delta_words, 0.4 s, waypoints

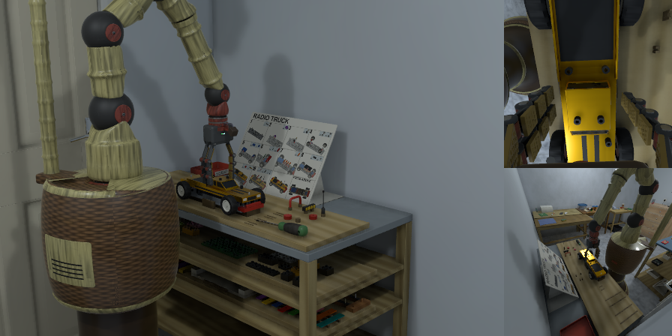R -115 584 2192, 0 100 -1, 75 0 67, 88. Camera 697, 0 25 97, 100 1 0

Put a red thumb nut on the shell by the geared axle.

R right 48 up 31 near 37 ccw 7 close 40
